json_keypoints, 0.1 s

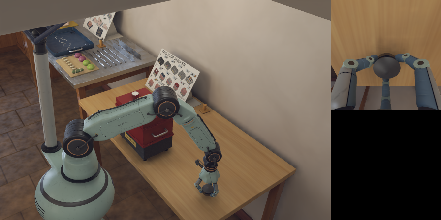R 482 -271 40, 0 0 -100, 86 -50 0, 46, tips 0 -29 146, 28 16 146, -27 16 146. Base. Camera -354 -1032 1301, 49 65 -58, 81 -59 2
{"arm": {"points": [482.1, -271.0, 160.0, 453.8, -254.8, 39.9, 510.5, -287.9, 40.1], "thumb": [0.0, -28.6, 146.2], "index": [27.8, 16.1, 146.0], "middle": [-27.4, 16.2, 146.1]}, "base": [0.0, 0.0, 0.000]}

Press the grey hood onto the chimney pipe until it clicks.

{"arm": {"points": [482.4, -267.4, 215.0, 460.6, -254.7, 95.0, 504.7, -279.9, 95.1], "thumb": [0.0, -6.9, 136.8], "index": [1.0, 0.6, 133.3], "middle": [-0.3, -0.2, 132.7]}}
